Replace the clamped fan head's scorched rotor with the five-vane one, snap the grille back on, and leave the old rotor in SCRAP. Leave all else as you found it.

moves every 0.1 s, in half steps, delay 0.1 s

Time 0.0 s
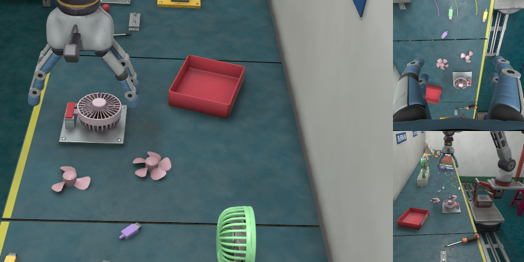C541 R466649436500600500400500497126t518426647i518574647m482574647r482426647e378566408

hold
B503500497
B512500491
B524500481
B537500472
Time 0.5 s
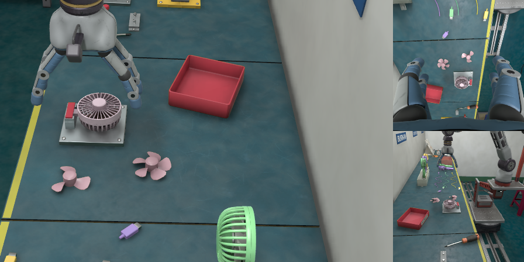C541 R468649437500600500400500499126t518426647i518574647m482574647r482426647e379566409

B548501463
B557503457
B563505451
B567507448
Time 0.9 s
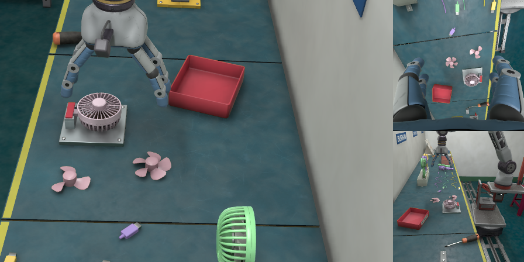C541 R480649441500600500400500510126t518426647i518574647m482574647r482426647e388566421

B568510446
B567512447
B563514450
B557515455
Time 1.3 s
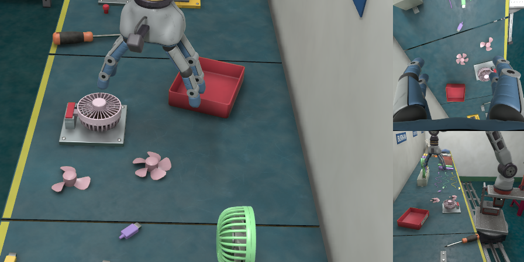C541 R493649444500600500403500525126t518426647i518574647m482574647r482426647e399566439

B549515461
B539513468
B528510476
B516506486
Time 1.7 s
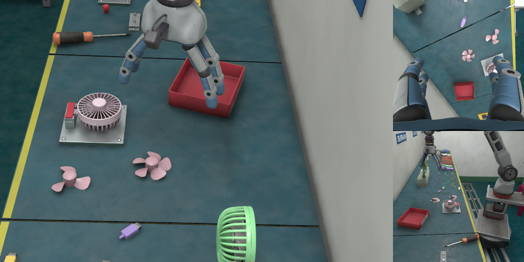C541 R500649446500600500406500535126t518426647i518574647m482574647r482426647e407566451

hold
hold
hold
hold
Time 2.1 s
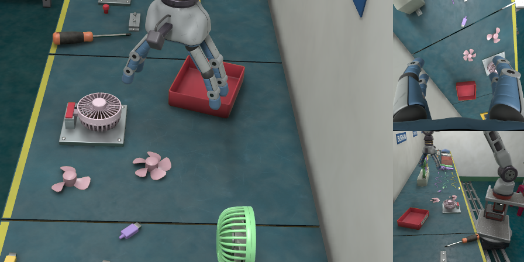C541 R501649446500600500407500536126t518426647i518574647m482574647r482426647e409566453

hold
R492506510500508500500t500503500i500498500m500498500r500502500
R485514520500516500500t500506500i500494500m500494500r500506500
R475524533500524500500t500509500i500491500m500491500r500509500
R469530539500530500500t500510500i500490500m500490500r500510500
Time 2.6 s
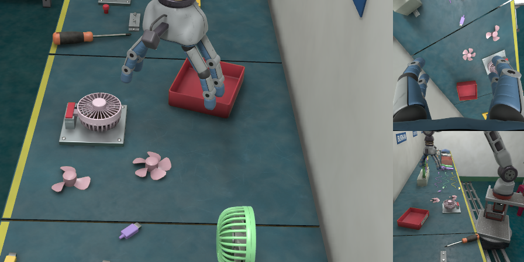C541 R499650447500600500409500541126t518429647i518571647m482571647r482429647e407565454

R464532545500534500500t500509500i500490500m500490500r500510500
R463534547500536500500t500507500i500496500m500496500r500504500
R462536549500538500500t500505500i500496500m500496500r500504500
R460534548500538500500t500499500i500499500m500499500r500501500
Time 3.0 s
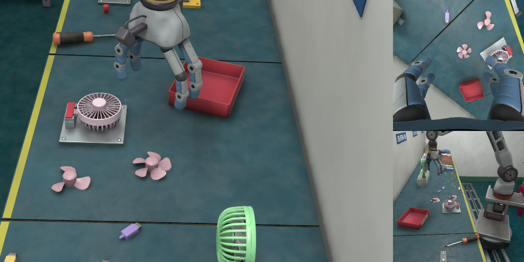C541 R492657456500600500421500561103t518441647i518560647m482560647r482440647e403562458

R462536549500536500500t500501501i500488501m500488501r500512501
R462536549500536500500t500497500i500500499m500500499r500500499
R462534549502538501500t500502499i500499499m500499499r500501499
R462534549502538501500t500506500i500493500m500493500r500507500
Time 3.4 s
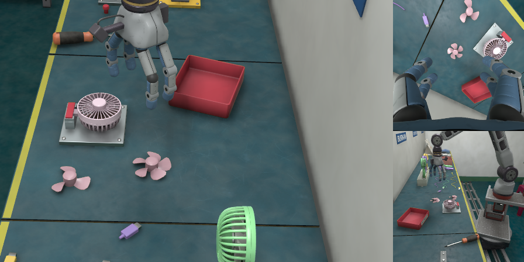C541 R484664466500600499440501580095t518442648i518553647m482553647r482447647e399560461

R461536547500538500500t500515500i500479500m500479500r500521500
R460536548500536500500t500500499i500501500m500501500r500499500
R462534549500536500500t500496499i500508499m500508499r500492499
R463534547502538501500
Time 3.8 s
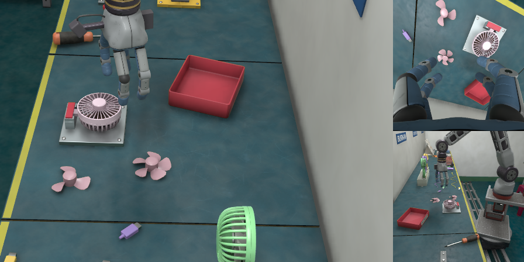C541 R476671476500600499463501593076t518451647i518543647m482543647r482457647e397559465

R464534545502536501500
R467532543500534500500
R472526536500526500500
R480518526500518500500
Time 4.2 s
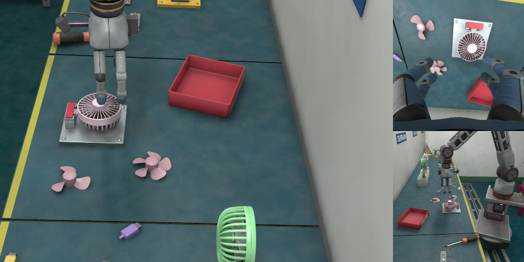C541 R469678486500600500488500599095t518444646i518555646m482555646r482445646e395559469

R489508515502510501500
R495506507500506500500
hold
hold
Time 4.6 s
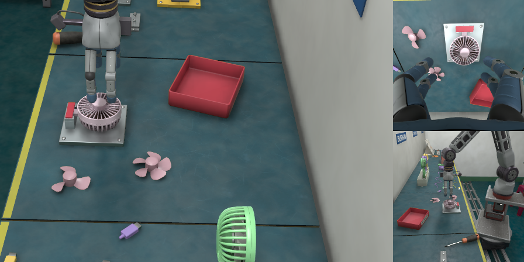C541 R466681490500600500497500600095t518444646i518555646m482555646r482445646e395559470

hold
hold
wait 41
R495512507
R490526513
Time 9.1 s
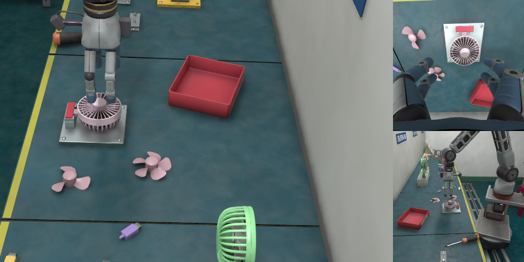C541 R466681490500600500497500600095t518444646i518555646m482555646r482445646e395559471

R486546518
R483556519502500501500
R487564516
R492560510
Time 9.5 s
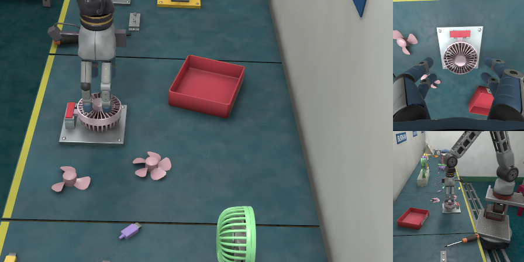C541 R463691493500600500497500600095t518444646i518555646m482555646r482445646e398561473

R496548505
R497532501
R500518500
R500508500
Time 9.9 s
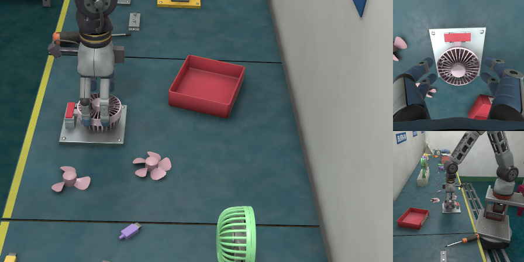C541 R462700494500600500498500600095t518444646i518555646m482555646r482445646e404565475

hold
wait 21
Rt500507500i500496500m500496500r500504500
Rt500510500i500493500m500493500r500507500
Rt500512500i500490500m500490500r500510500
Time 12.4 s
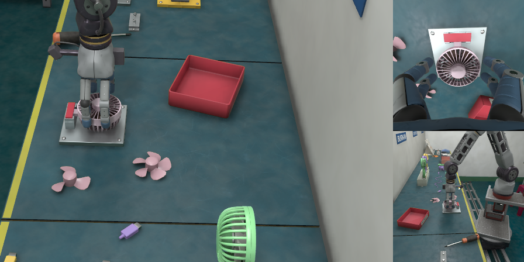C541 R462700494500600500497500600093t518446646i518555646m482555646r482445646e405565476

Rt500509500i500489500m500489500r500511500
Rt500496501i500497501m500497501r500503501
Rt500506501i500484500m500483500r500516500
Rt500517499i500470496m500470496r500530496
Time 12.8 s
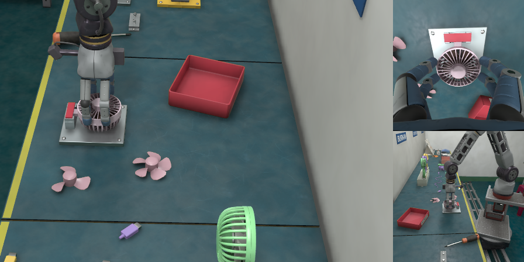C541 R462700494500600500497500600080t518451647i518547647m482548646r482452646e405565476

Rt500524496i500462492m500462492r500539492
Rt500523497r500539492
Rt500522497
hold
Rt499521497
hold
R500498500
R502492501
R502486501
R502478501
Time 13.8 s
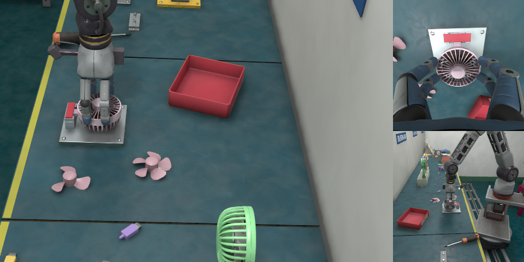C541 R462700494500600500497500600075t519454647i518545647m482545647r482453646e405565476

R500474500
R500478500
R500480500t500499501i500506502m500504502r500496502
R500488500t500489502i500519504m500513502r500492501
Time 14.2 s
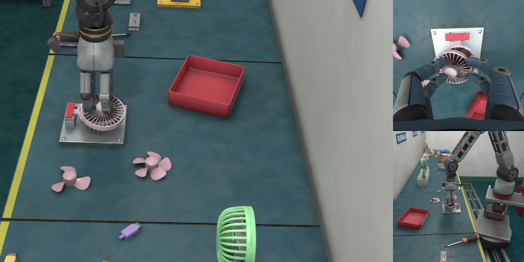C541 R462696494500600500498500600033t518473644i518522643m482527645r482468646e402563475

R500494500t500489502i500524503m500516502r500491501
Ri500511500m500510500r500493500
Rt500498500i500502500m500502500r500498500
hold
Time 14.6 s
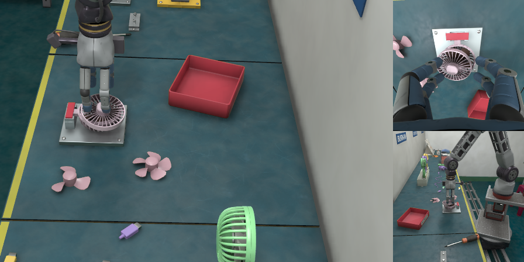C541 R463694494500600500497500600064t518462647i518542647m482540647r482461647e401562474

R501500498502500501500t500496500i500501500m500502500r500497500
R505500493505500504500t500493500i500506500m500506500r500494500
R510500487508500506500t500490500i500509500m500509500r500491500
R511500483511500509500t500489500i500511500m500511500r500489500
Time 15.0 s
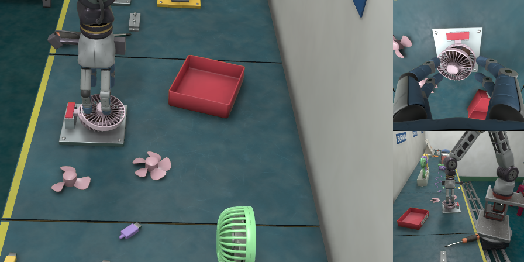C541 R463694494498600502497497600071t518457647i518543647m482543647r482457647e401563474

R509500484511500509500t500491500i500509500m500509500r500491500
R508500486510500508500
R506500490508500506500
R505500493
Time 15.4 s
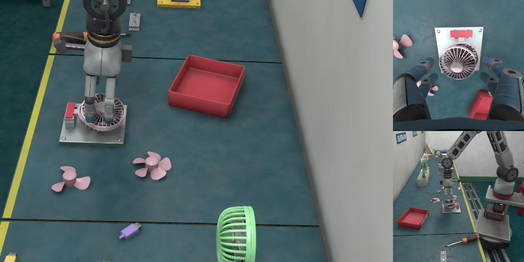C541 R465694491492599510498490599091t518446647i518553647m482553647r482447647e404564471

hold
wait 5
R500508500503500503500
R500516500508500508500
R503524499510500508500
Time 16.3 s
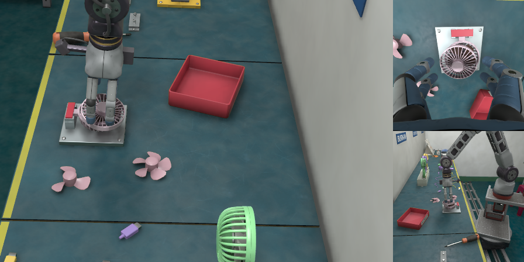C541 R465694490491599512498488599092t518446647i518554647m482553647r482447647e406565470

R500524500510500506500
R499522502507500505500
R497518501503500503500
R499512502
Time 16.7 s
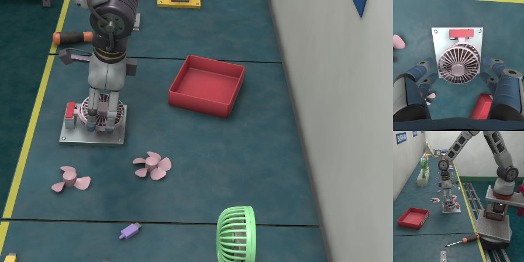C541 R465699491486597518499482598092t518446647i518554647m482553647r482447647e411568469

R500506500
hold
hold
hold
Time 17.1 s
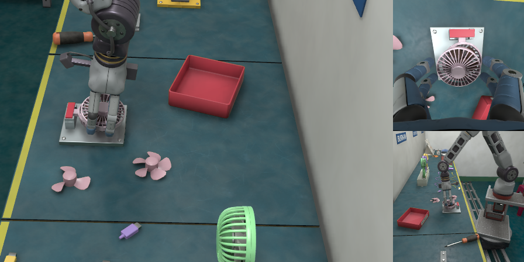C541 R465700491486597518499481598092t518446647i518554647m482553647r482447647e412569469

Rt500506500i500497500m500497500r500502500
Rt500509500i500494500m500493500r500506500
Rt500512500i500491500m500490500r500509500
Rt500509500i500489500m500489500r500511500
Rt500498500i500496500m500495500r500504500
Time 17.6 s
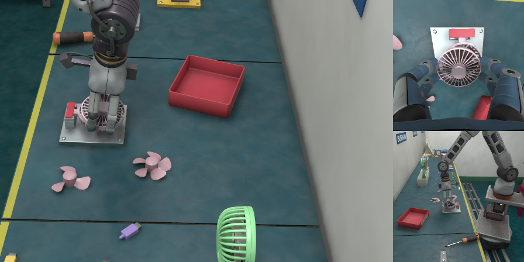C541 R465700491486597518499481598078t518454647i518548647m482549647r482453647e412569469

Rt500508500i500482499m500481499r500516499
Rt500518498i500470495m500468495r500529495
Rt500523497i500467494m500465494r500535494
hold
hold
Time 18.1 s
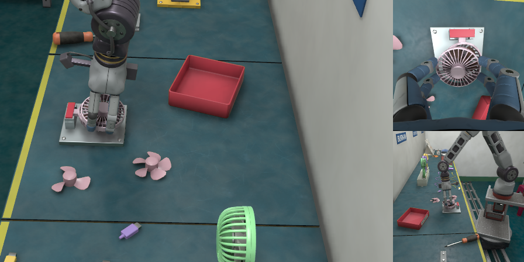C541 R465700491486597518499481598075t519454647i518545647m482545647r482453647e412569469

R499490502498500499500
R499482502497500497500
R499478502490500492500
R499482502484500487500
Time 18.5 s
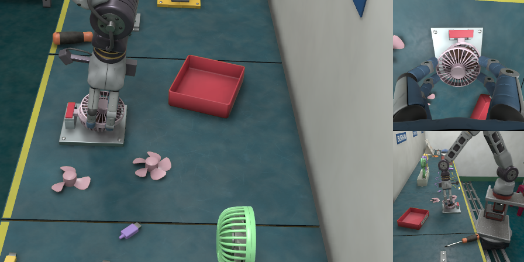C541 R465698491487598517499483599075t519454647i518545647m482545647r482454647e411568469

R497484503480500485500
R499486502480500485500
R499490502486500488500
R499492502490500492500
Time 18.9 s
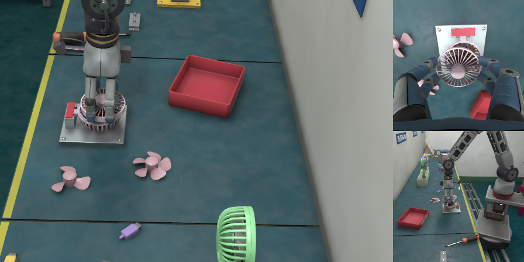C541 R465695491497600504497496600075t519454647i518545647m482545647r482454647e404564472

R500496500493500495500
hold
hold
hold
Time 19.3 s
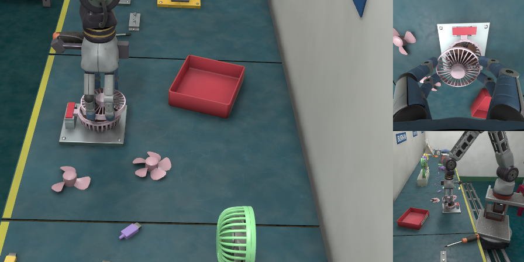C541 R465694491500600500497500600075t519454647i518545647m482545647r482454647e402563473

hold
R499494513
R497488529
R495484554
R494488571
R493494590
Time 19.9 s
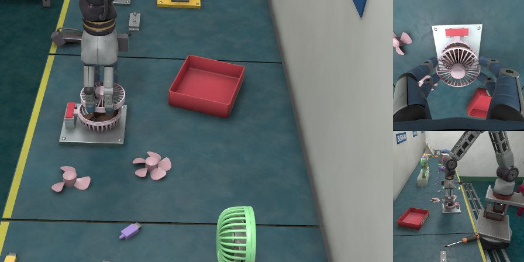C541 R464692496500600500497500600075t519454647i518545647m482545647r482454647e401563475

R491502600
R490516602500500500500
R490530596
R492548577500500500500
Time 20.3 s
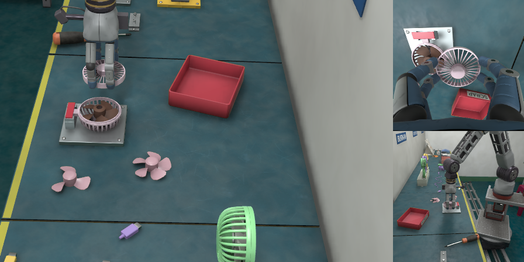C541 R463693516500600499497501600075t519454647i518545647m482545647r482454647e401565485

R495562559500500500500
R497566533
R499558517
R500542504
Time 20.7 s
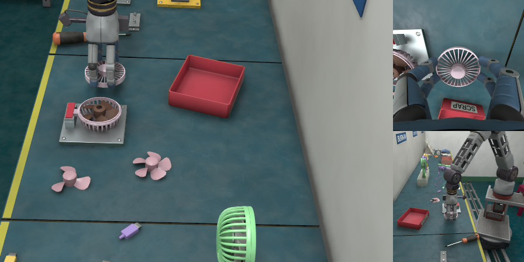C541 R461704529500600499497501600075t519454647i518545647m482545647r482454647e407573495

R500528500
R499514497
R500508500
hold
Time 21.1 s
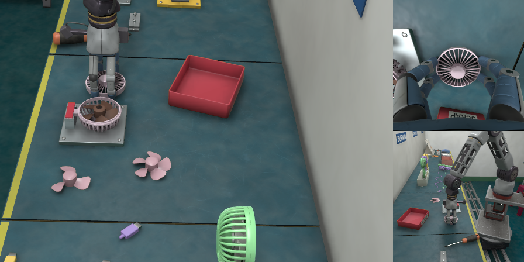C541 R461711529500600499497501600075t519454647i518545647m482545647r482454647e410576497

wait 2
Rt500511500i500484499m500483499r500518499
Rt500499500i500500501m500500501r500500501
Ri500501500m500501500r500499500
hold
Rt500499500i500500499m500500499r500500499
Ri500501500m500501500r500499500
Rt500497500i500503500m500503500r500497500
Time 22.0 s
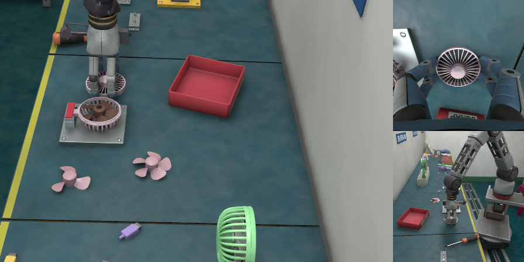C541 R461711529500600499497501600079t519452647i518547647m482548647r482451647e410576497

Rt500497500i500504500m500503500r500496500
Rr500498500
Rt500499500r500501500
Rr500501500
hold
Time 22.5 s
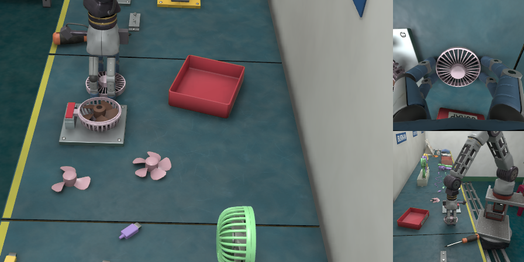C541 R461711529500600499497501600086t519449647i518551646m482551646r482449647e410576497

hold
R501484498
R500466496
R501446487
R503438477
R506438455
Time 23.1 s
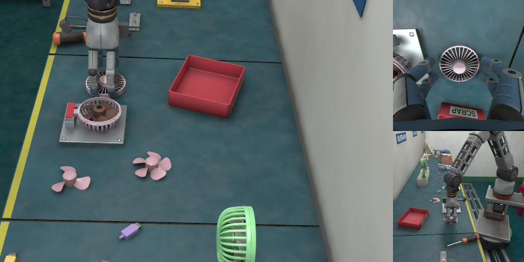C541 R461705528500600499497501600086t519449647i518551646m482551646r482449647e407573495

R509450432
R511468411
R512484403
R511498407500500500500
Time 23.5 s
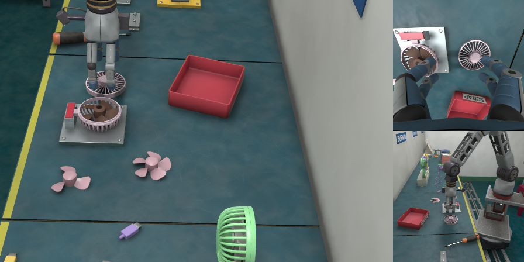C541 R463695515500600499497501600086t519449647i518551646m482551646r482449647e403566485

R511506418
R507512442
R504512465500500500500
R501510483
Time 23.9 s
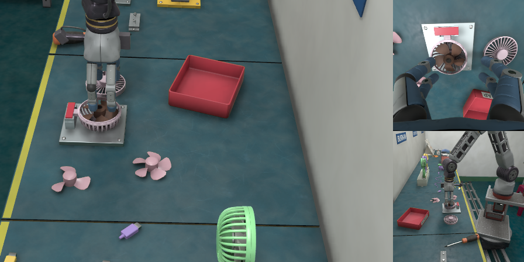C541 R465695499500600500497500600086t519449647i518551646m482551646r482449647e403564477

R501506492
hold
hold
hold
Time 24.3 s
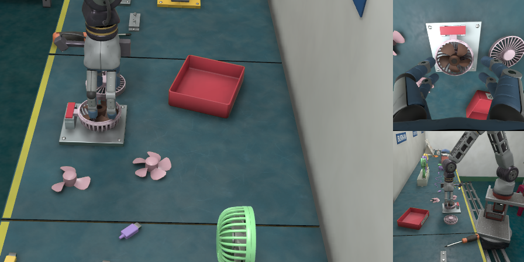C541 R465697496500600500497500600086t519449647i518551646m482551646r482449647e404565476

Rt500517500i500486500m500499500r500492500
Ri500488501
Ri500489501
Ri500491501
Ri500490501
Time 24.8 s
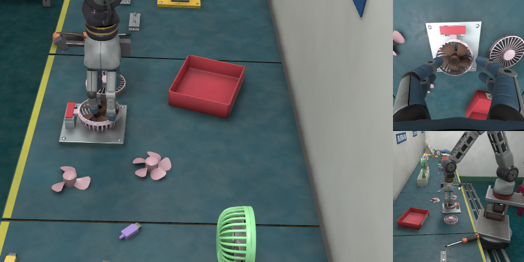C541 R465697497500600500497500600059t519464647i518540647m482550646r482442647e404565476

Ri500490500m500499500
Ri500490500
Ri500490499
Ri500490499
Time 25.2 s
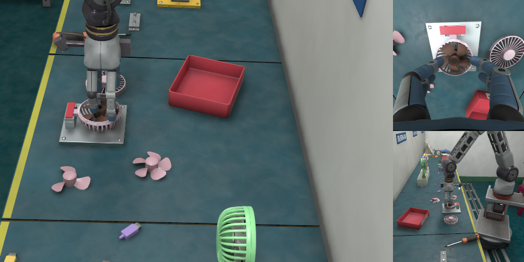C541 R465697497500600500497500600048t519465647i518529648m482550646r482441647e404565476

Ri500490499
hold
hold
R500504500500502500500
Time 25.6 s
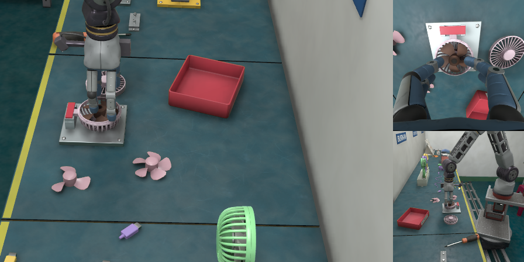C541 R465697497500600500497500600036t519465647i518518647m482549646r482441647e404565476

R500510500500506500500
R501518498500506500500
R501522498500504500500
R500522500
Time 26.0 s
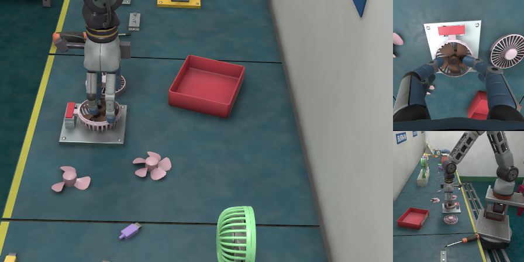C541 R465699496500600500500500600035t519465647i518516647m482549646r482441647e405566477

R500518500
R500512500
R500506500
hold
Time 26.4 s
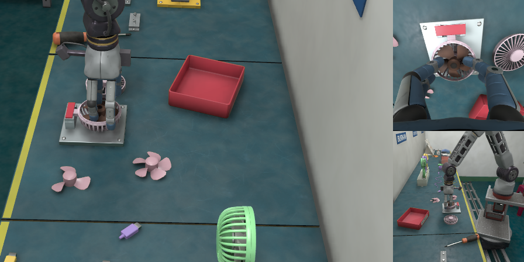C541 R465702496500600500501500600035t519465647i518516647m482549646r482441647e408567477

Ri500501500
hold
Ri500502500
Rt500510500
Rt500513501i500501500
Rt500520496i500494500
Rt499522493i500487495
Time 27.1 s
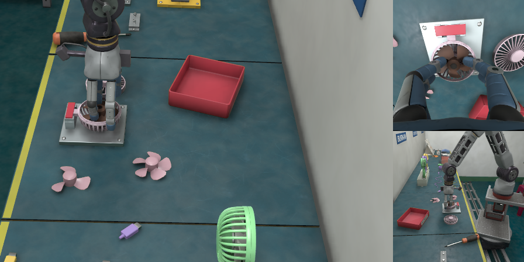C541 R465703496500600500501500600029t519472647i518516646m482549646r482441647e408567477

Rt499523491i500488495
hold
hold
Rt500519493
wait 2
R502502501500510500500
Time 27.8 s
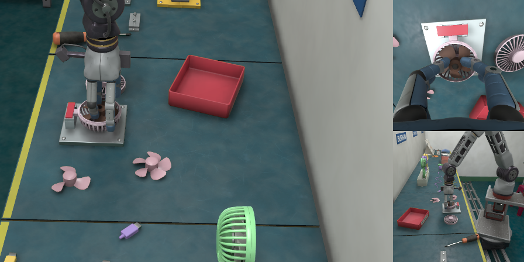C541 R465703496500600499500501600017t518478646i518511645m482549646r482441647e408567477

R502506496500518500500i499493497
R500506494503528499500
R499504491503532499500
R500492494500530500500t501516494i500490496
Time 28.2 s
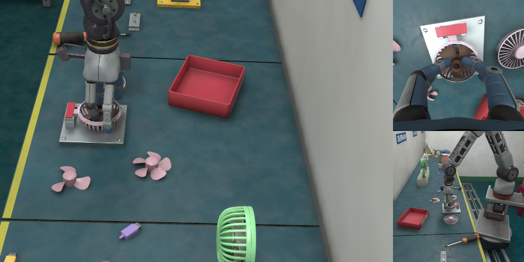C541 R465703495500600500511500599017t517480646i518513645m482549646r482441647e408567477

R501482498500522500500t501513495i500488496
R502470501501514498500i500487495
R500466500t500508497i500486494
R500474500500504500500i500485494
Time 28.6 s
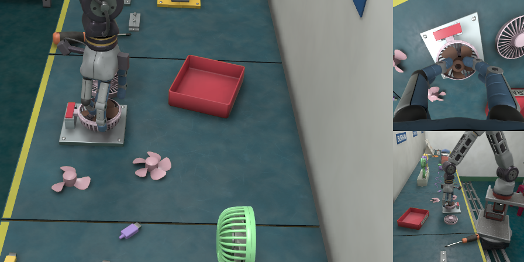C541 R465700494500600500525500597017t518483645i518516646m482549646r482441647e406566476

R500480500
R500486500
R500490500
hold
